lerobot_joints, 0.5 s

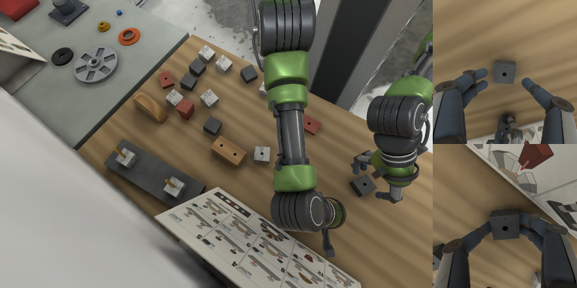R joints -42 43 34 40 -84 77, 479 232 27, 0 -1 -100, 74 -67 0, 38, tips 0 -27 144, 12 28 146, -12 28 146. L joints 0 -28 127 -36 -82 -114, 310 285 61, 0 0 -100, 41 91 0, 58, tips 0 38 145, 12 -37 146, -12 -37 146. Torso joints 726. Base. Camera 649 176 739, -23 -36 -91, -66 74 -13
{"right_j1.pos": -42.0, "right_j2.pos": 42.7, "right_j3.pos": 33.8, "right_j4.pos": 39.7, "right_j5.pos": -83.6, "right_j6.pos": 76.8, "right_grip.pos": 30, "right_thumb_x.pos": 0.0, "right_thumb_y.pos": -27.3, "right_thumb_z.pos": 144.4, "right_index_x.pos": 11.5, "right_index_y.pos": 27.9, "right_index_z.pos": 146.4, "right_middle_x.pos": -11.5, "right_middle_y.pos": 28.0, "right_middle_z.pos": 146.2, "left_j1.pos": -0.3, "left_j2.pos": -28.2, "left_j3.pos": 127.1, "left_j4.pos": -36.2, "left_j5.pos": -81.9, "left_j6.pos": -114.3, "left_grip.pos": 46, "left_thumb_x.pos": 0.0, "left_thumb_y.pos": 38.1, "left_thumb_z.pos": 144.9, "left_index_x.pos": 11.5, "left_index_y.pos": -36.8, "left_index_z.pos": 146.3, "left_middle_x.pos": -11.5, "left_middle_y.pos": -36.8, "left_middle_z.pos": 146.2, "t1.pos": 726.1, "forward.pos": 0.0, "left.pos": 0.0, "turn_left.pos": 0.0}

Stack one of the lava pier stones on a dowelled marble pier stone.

{"right_j1.pos": -36.6, "right_j2.pos": 27.7, "right_j3.pos": 68.2, "right_j4.pos": 38.1, "right_j5.pos": -89.1, "right_j6.pos": 94.6, "right_grip.pos": 19, "right_thumb_x.pos": 0.0, "right_thumb_y.pos": -6.8, "right_thumb_z.pos": 138.2, "right_index_x.pos": 11.5, "right_index_y.pos": 10.8, "right_index_z.pos": 142.0, "right_middle_x.pos": -11.5, "right_middle_y.pos": 11.5, "right_middle_z.pos": 141.8, "left_j1.pos": -0.3, "left_j2.pos": -28.3, "left_j3.pos": 127.1, "left_j4.pos": -36.2, "left_j5.pos": -81.9, "left_j6.pos": -114.3, "left_grip.pos": 46, "left_thumb_x.pos": 0.0, "left_thumb_y.pos": 38.4, "left_thumb_z.pos": 144.9, "left_index_x.pos": 11.5, "left_index_y.pos": -37.1, "left_index_z.pos": 146.3, "left_middle_x.pos": -11.5, "left_middle_y.pos": -37.1, "left_middle_z.pos": 146.2, "t1.pos": 726.2, "forward.pos": -0.1, "left.pos": 0.0, "turn_left.pos": 0.0}
